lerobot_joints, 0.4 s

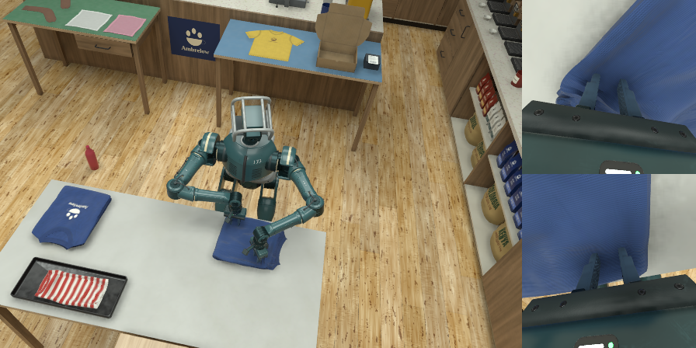R joints 88 18 -93 115 -93 87 98, 331 -3 822, -1 0 -100, -1 -100 0, 30. L joints 96 34 -102 88 -85 81 0, 511 153 826, 1 -1 -100, -81 -58 0, 29. Torso joints 279. Base. Camera 1532 227 2618, -66 -7 -75, -18 98 7
{"right_j1.pos": 88.4, "right_j2.pos": 17.5, "right_j3.pos": -93.1, "right_j4.pos": 114.9, "right_j5.pos": -92.6, "right_j6.pos": 87.1, "right_j7.pos": 98.0, "right_grip.pos": 28, "left_j1.pos": 95.7, "left_j2.pos": 33.5, "left_j3.pos": -101.8, "left_j4.pos": 88.3, "left_j5.pos": -84.8, "left_j6.pos": 80.7, "left_j7.pos": -0.5, "left_grip.pos": 27, "t1.pos": 278.7, "forward.pos": 0.0, "left.pos": 0.0, "turn_left.pos": 0.0}

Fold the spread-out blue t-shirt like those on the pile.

{"right_j1.pos": 88.1, "right_j2.pos": 17.6, "right_j3.pos": -93.5, "right_j4.pos": 114.9, "right_j5.pos": -93.0, "right_j6.pos": 86.8, "right_j7.pos": 97.9, "right_grip.pos": 28, "left_j1.pos": 95.7, "left_j2.pos": 36.3, "left_j3.pos": -101.9, "left_j4.pos": 88.6, "left_j5.pos": -85.0, "left_j6.pos": 80.8, "left_j7.pos": -3.0, "left_grip.pos": 27, "t1.pos": 278.4, "forward.pos": 0.0, "left.pos": 0.0, "turn_left.pos": 0.0}
